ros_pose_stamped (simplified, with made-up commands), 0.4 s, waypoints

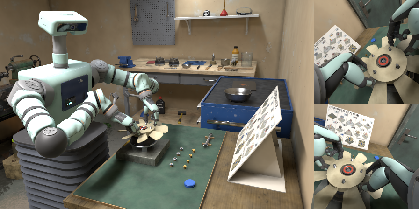R 415 -47 134, 15 46 -87, 94 -33 -1, 18, tips 10 19 104, 12 62 105, 5 36 61. L 448 50 132, -7 -14 -99, -94 33 2, 18, tips 13 -18 104, 13 -61 105, 5 -36 63. Base. Camera 885 -912 583, -37 87 -32, 93 37 -4
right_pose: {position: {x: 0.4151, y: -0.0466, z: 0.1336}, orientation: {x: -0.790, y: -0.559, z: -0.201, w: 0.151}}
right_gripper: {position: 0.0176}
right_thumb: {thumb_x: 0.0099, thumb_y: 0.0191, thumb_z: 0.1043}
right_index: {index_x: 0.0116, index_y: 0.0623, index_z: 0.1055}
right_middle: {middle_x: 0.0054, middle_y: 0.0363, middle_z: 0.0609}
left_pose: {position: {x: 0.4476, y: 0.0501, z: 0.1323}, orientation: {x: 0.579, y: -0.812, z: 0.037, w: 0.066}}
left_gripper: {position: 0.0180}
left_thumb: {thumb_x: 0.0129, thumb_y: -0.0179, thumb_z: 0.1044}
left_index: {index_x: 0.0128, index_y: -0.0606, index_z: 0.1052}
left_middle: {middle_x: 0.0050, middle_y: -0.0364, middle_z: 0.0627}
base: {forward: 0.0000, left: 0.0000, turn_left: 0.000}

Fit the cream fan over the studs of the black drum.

right_pose: {position: {x: 0.4153, y: -0.0447, z: 0.1311}, orientation: {x: -0.789, y: -0.559, z: -0.202, w: 0.152}}
right_gripper: {position: 0.0157}
right_thumb: {thumb_x: 0.0129, thumb_y: 0.0201, thumb_z: 0.1045}
right_index: {index_x: 0.0126, index_y: 0.0604, index_z: 0.1054}
right_middle: {middle_x: 0.0054, middle_y: 0.0366, middle_z: 0.0606}
left_pose: {position: {x: 0.4463, y: 0.0482, z: 0.1294}, orientation: {x: 0.577, y: -0.813, z: 0.037, w: 0.068}}
left_gripper: {position: 0.0030}
left_thumb: {thumb_x: 0.0158, thumb_y: -0.0215, thumb_z: 0.1037}
left_index: {index_x: 0.0146, index_y: -0.0568, index_z: 0.1054}
left_middle: {middle_x: 0.0057, middle_y: -0.0366, middle_z: 0.0627}
